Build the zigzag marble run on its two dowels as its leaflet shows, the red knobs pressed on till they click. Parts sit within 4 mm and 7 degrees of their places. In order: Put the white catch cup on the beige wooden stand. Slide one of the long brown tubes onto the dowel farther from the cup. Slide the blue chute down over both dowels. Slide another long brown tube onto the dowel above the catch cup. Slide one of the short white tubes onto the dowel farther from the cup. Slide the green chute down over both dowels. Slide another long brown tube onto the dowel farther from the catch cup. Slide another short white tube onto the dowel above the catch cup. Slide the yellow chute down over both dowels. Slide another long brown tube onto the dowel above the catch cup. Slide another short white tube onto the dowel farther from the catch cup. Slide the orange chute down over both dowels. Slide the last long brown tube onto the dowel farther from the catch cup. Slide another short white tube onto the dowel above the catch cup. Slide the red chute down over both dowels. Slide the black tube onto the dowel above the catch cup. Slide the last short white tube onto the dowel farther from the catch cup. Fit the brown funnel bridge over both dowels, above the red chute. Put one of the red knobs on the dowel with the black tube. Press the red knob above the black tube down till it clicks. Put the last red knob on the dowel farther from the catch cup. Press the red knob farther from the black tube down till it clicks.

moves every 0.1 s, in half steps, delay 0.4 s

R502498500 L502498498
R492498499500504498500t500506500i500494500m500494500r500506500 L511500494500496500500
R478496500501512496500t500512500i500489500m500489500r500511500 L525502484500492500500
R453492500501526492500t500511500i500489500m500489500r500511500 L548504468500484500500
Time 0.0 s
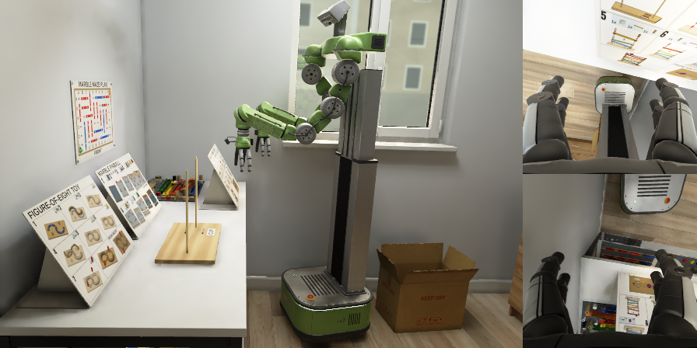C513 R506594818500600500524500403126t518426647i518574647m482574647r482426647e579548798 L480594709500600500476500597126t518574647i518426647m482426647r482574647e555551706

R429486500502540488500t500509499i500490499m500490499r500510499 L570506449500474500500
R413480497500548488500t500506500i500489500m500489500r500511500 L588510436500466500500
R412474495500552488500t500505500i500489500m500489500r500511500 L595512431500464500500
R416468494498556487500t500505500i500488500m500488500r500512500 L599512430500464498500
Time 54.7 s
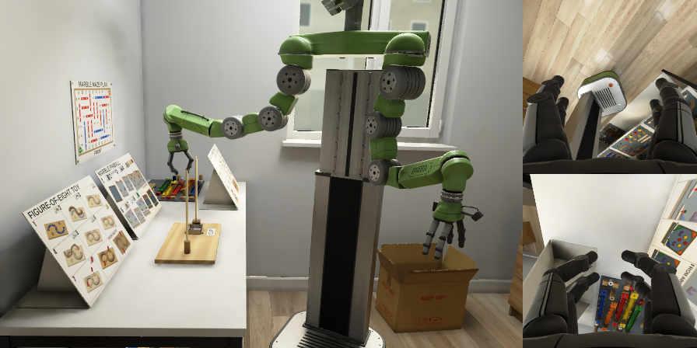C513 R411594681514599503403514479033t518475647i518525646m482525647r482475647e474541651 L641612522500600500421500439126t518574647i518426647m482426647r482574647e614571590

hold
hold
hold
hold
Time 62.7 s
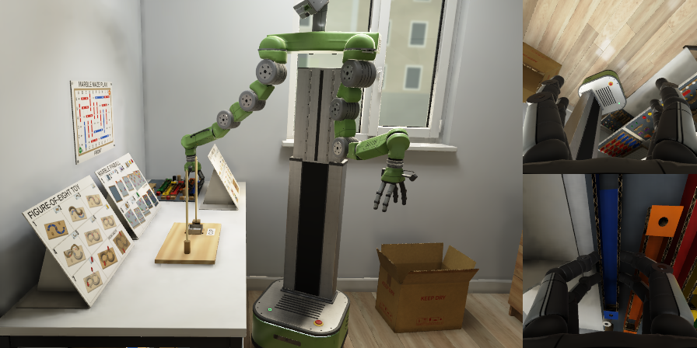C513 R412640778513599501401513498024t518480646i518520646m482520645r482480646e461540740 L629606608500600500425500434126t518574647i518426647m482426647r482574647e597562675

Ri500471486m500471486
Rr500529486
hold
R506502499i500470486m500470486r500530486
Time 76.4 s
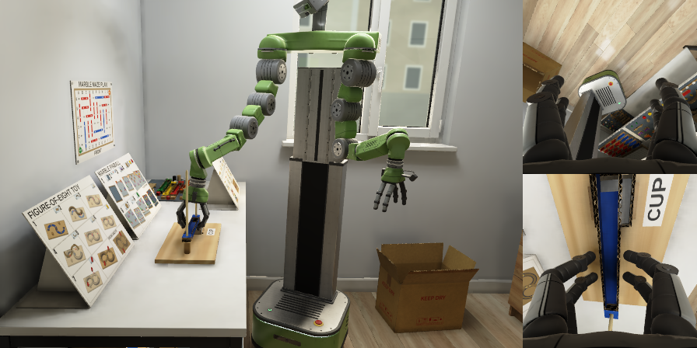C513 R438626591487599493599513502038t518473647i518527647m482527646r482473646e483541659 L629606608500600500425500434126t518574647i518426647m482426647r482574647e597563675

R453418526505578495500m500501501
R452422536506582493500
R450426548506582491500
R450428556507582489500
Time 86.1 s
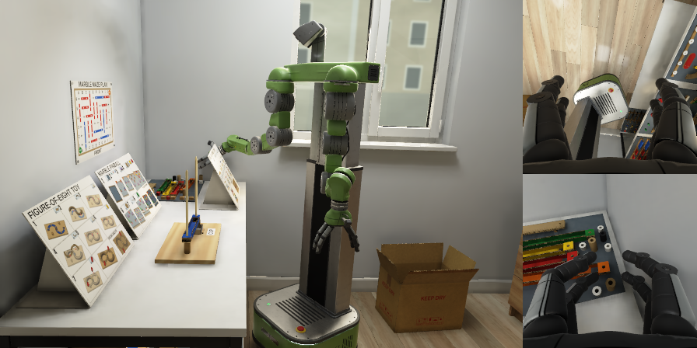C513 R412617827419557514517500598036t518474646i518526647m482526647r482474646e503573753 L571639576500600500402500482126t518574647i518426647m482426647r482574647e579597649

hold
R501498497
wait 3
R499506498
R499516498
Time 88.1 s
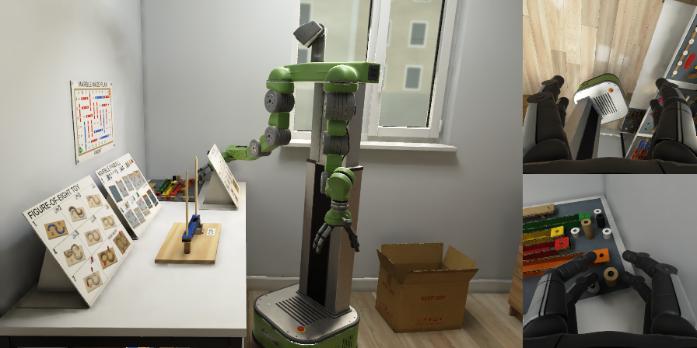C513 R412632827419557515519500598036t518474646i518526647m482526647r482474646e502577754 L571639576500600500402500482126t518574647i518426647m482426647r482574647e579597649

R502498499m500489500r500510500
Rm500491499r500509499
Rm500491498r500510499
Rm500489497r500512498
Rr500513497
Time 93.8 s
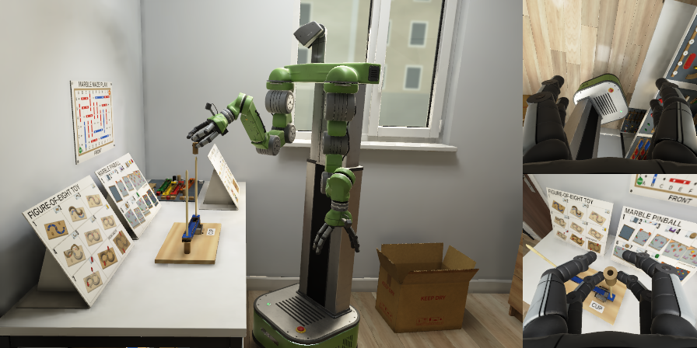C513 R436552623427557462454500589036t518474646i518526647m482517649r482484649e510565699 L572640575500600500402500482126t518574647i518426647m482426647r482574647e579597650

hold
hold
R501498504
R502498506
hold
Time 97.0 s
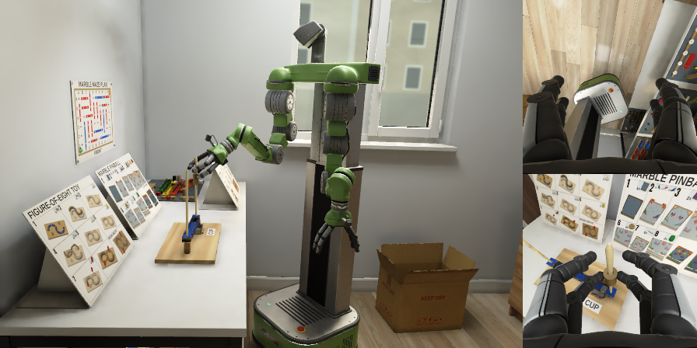C513 R436586623428558462454500589036t518474646i518526647m482517649r482484649e515577709 L572639575500600500402500482126t518574647i518426647m482426647r482574647e579597650

R501574502
R501556504
R501532502
R503516501
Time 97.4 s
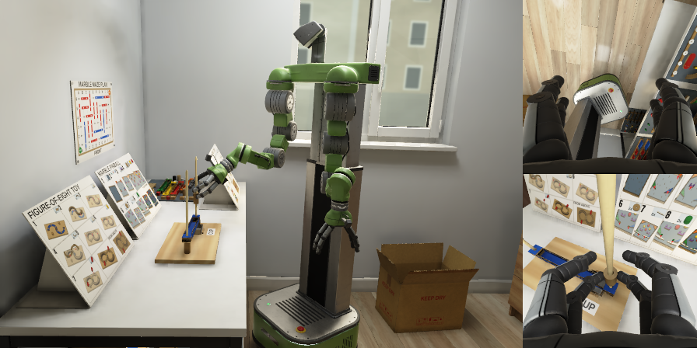C513 R436606623427558462454500589036t518474646i518526647m482517649r482484649e518583713 L572639575500600500402500482126t518574647i518426647m482426647r482574647e579597650

hold
hold
hold
Rm500511500r500489500
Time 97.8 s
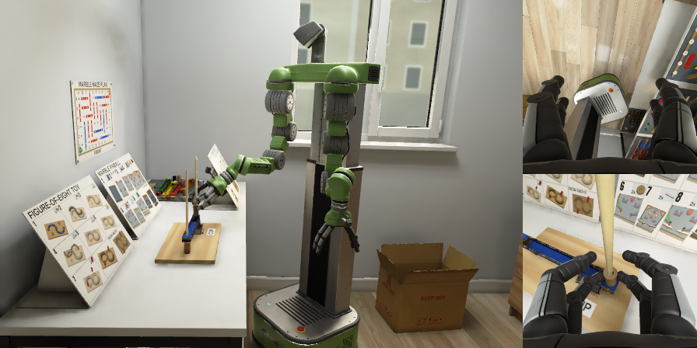C513 R436616623427558462454500589036t518474646i518526647m482517649r482484649e519585714 L572639575500600500402500482126t518574647i518426647m482426647r482574647e579597650

R501500502r500490499
Rm500511499
Rm500505499r500493499
R501498502m500500499r500497499
Rr500499499
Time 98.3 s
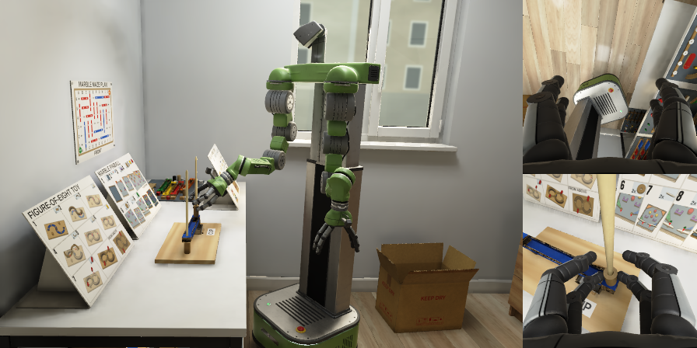C513 R436617623427558462454500589036t518474646i518526647m482518648r482483649e519585714 L572639575500600500402500482126t518574647i518426647m482426647r482574647e579597650

hold
Rm500499499
hold
hold
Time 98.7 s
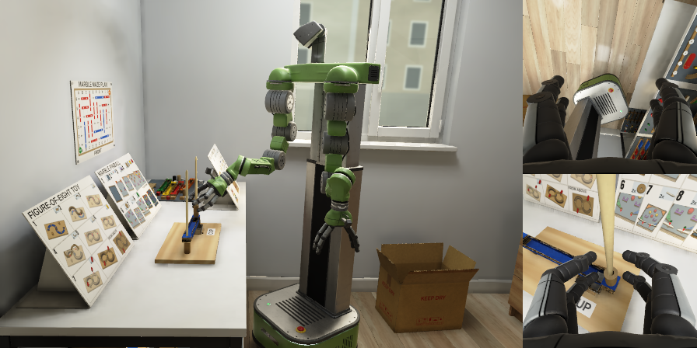C513 R436617623427558462454500589036t518474646i518526646m482527647r482473647e519585714 L572639575500600500402500482126t518574647i518426647m482426647r482574647e579597650

R506496504
R516494510
R529488518
R538480526499500498500
R536466534502504493500
R526454546506508487500
R505440555508514480500
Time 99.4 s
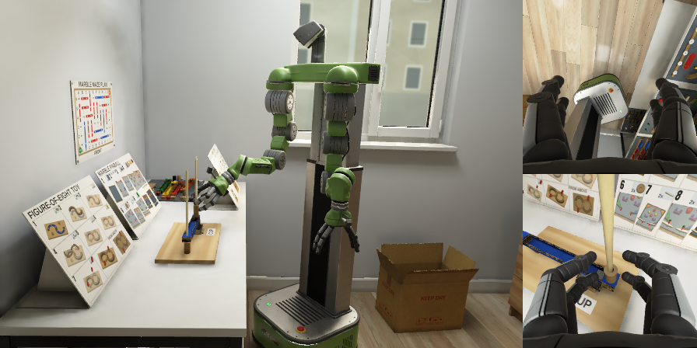C513 R438616624428558462454500589036t518474646i518526647m482526646r482474647e519585716 L572639575500600500402500482126t518574647i518426647m482426647r482574647e579597650

R486432559511518475500
R472428564514520470500
R463426567513520468500
R453426570511522469500
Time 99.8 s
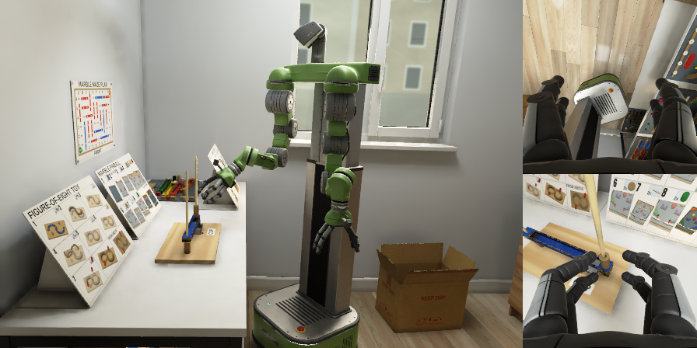C513 R445609633430563466457500590036t518474646i518526647m482526646r482474647e522583721 L572639575500600500402500482126t518574647i518426647m482426647r482574647e579597649

R444428575509522470500
R436432582510520472500e438452459
R429436586508520472500e428458466
R426446591505518477500e425462476
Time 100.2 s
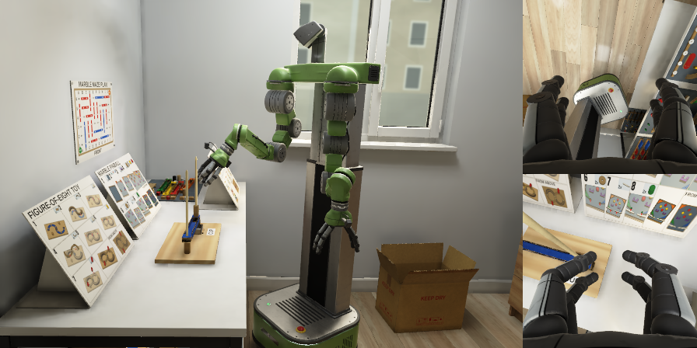C513 R439594646441578480470501595036t518474646i518526647m482526646r482474647e519576717 L572639575500600500402500482126t518574647i518426647m482426647r482574647e579597650

R424456596504514480500e430460493 Le499504498
R428468601503510484500e439462507
R433474606503508489500e447468517
R439482610502506493500
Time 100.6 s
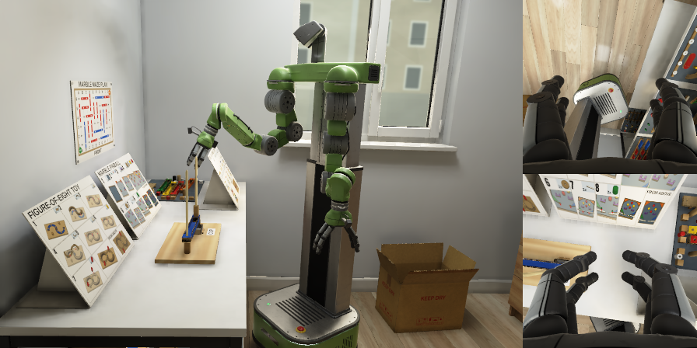C513 R426581663456590492484501599036t518474646i518526647m482526646r482474647e507567709 L572639575500600500402500482126t518574647i518426647m482426647r482574647e579596650

R445490615501504496500
R450496617
R457502619
R463506619
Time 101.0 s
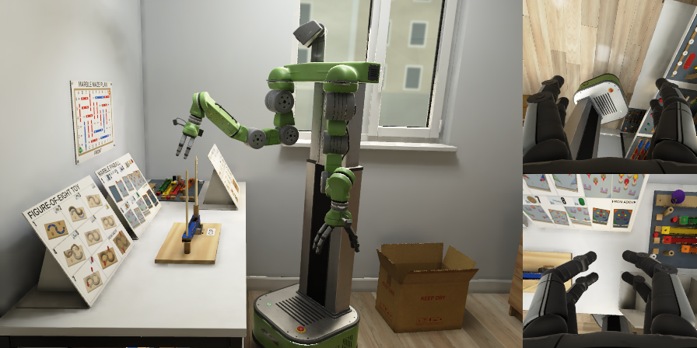C513 R411575685466594496490500600036t518474646i518526647m482526646r482474647e494559710 L571639575500600500402500482126t518574647i518426647m482426647r482574647e579596650

R468510622501498504500
R474512622
R479516624502498506500e486516547
R484518625501496508500e488520548
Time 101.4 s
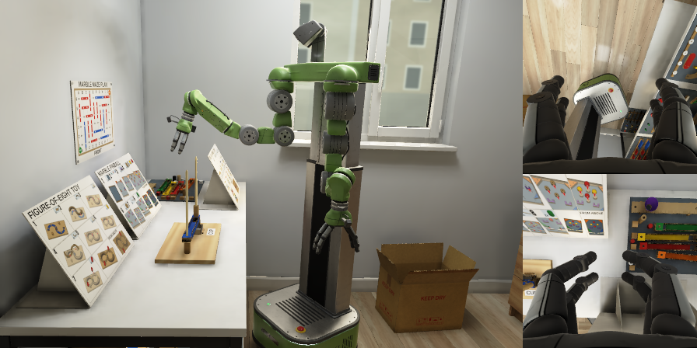C513 R400575709468595496492501600036t518474646i518526647m482526646r482474647e486556717 L571639576500600500402500482126t518574647i518426647m482426647r482574647e579596650

R488520624501496508500e489522552 Le499504498
R494522624501496508500
R498524623499496511500
R501528621500496513500
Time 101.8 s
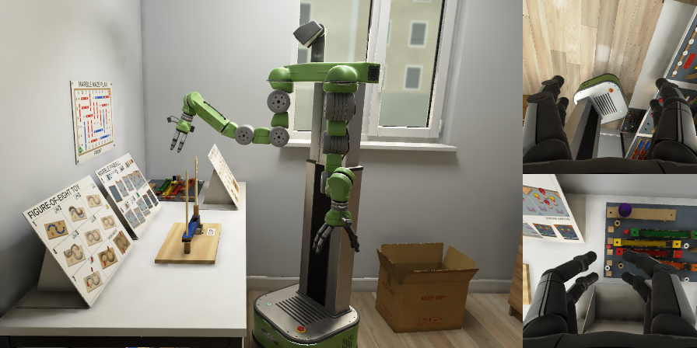C513 R394578735466594496490501599036t518474646i518526646m482526646r482474647e482557727 L571639576500600500402500482126t518574647i518426647m482426647r482574647e579596650

R506530622500496513500
R512534620501496515500
R515538619501498515500
R521544617499498517500
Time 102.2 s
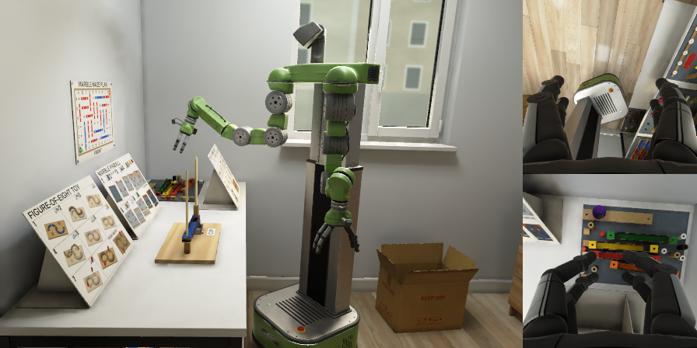C513 R393583762461592493486502599036t518474646i518526647m482526646r482474647e481561738 L571639576500600500402500482126t518574647i518426647m482426647r482574647e579597649

R526548613498498520500
R534554607497500524500
R541560600498502526500
R547572586497504530500
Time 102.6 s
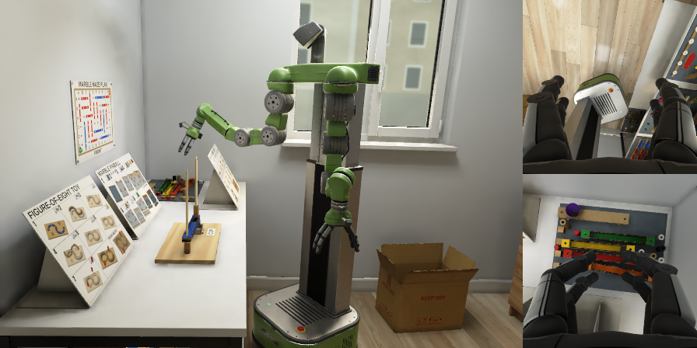C513 R394591787453588491483501599036t518474646i518526647m482526646r482474647e482563750 L571639576500600500402500482126t518574647i518426647m482426647r482574647e579597649

R552578569496504533500
R554582543497506535500
R550576524498508532500
R538558507499508523500
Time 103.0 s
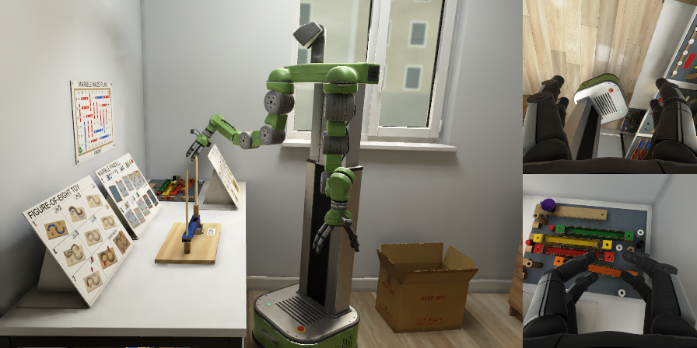C513 R401603810439578488483501598036t518474646i518526647m482526646r482474647e488568760 L571639576500600500402500482126t518574647i518426647m482426647r482574647e579597649

R523534499499506517500
R511518496
R507510496
hold
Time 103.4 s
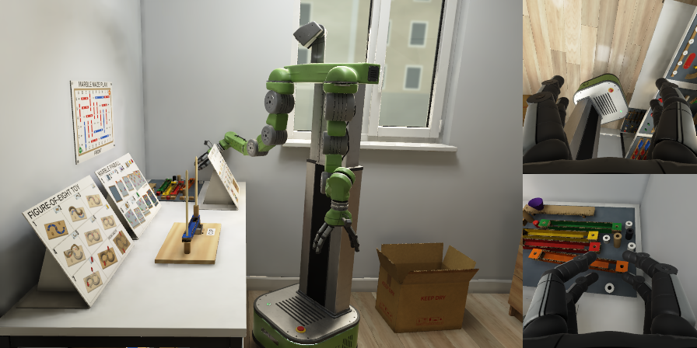C513 R411619819422562489486501599036t518474646i518526647m482526646r482474647e499578760 L572639576500600500402500482126t518574647i518426647m482426647r482574647e579597649

hold
hold
hold
hold
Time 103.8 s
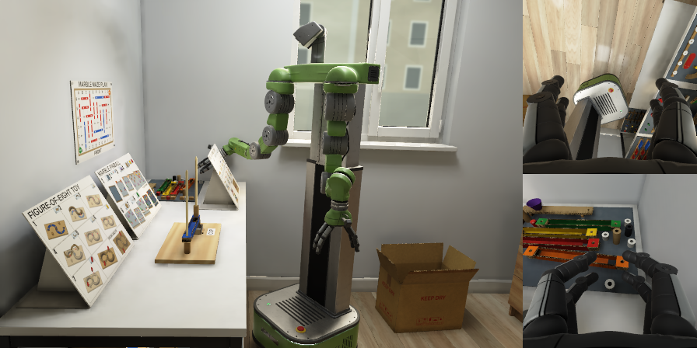C513 R413622818419558490488501599036t518474646i518526647m482526646r482474647e502582758 L571639576500600500402500482126t518574647i518426647m482426647r482574647e579597649

R501496496
hold
R501498497501500502500
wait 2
R501506497
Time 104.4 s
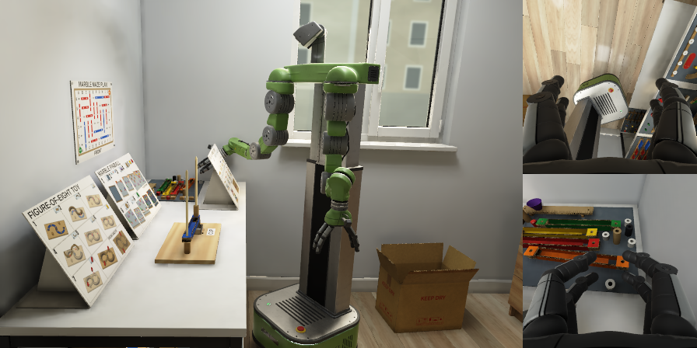C513 R413622818419558490488501599036t518474646i518526647m482526646r482474647e502582758 L571639576500600500402500482126t518574647i518426647m482426647r482574647e579597649

R501516497
R501530497
R502540499
R501546497
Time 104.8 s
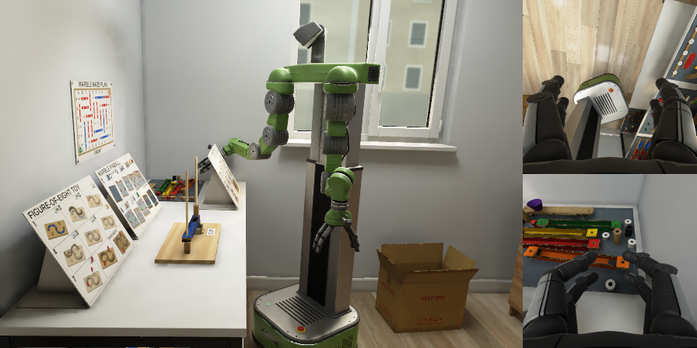C513 R413622818419557490488500599036t518474646i518526647m482526646r482474647e502582757 L571639576500600500402500482126t518574647i518426647m482426647r482574647e579597649

R502544499
R502536499
R502526499
R501514497
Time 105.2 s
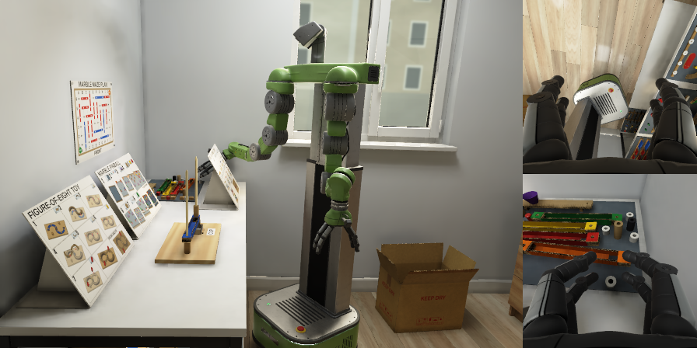C513 R413629818419557490488500599036t518474646i518526647m482526646r482474647e502583758 L572639576500600500402500482126t518574647i518426647m482426647r482574647e579597649

R501508497
hold
hold
hold
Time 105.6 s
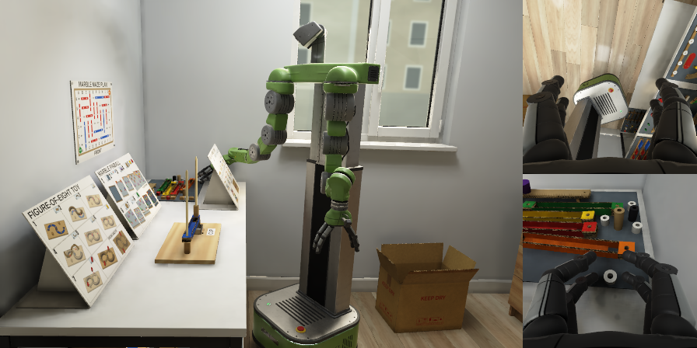C513 R413637818419557490488500599036t518474646i518526647m482526646r482474647e502583759 L571639576500600500402500482126t518574647i518426647m482426647r482574647e579597649

Rm500491501r500510501
hold
Rm500490500r500511500
Rm500491499r500509499
Rm500491499r500508499
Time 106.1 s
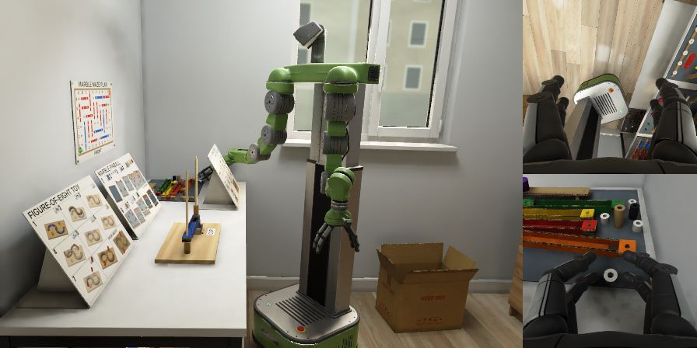C513 R413638818419557490488500599036t518474646i518526647m482526646r482474647e502584759 L571639576500600500402500482126t518574647i518426647m482426647r482574647e579597649

Rm500488498r500511497
Rm500487497r500511497
hold
hold
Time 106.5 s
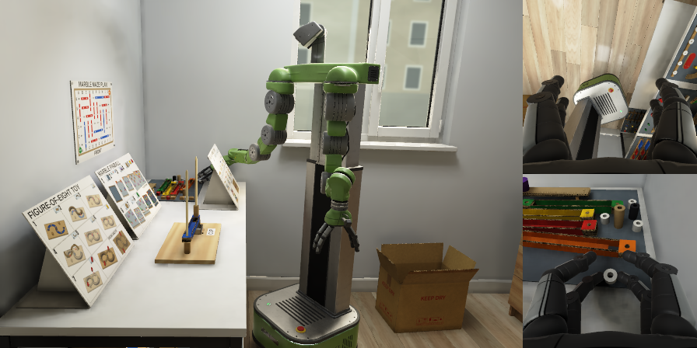C513 R413638818419557490488500599036t518474646i518526647m482517648r482483648e502584759 L571639576500600500402500482126t518574647i518426647m482426647r482574647e579597649

R502488499
R499474498
R493452498500498500500
R482430495500496500500
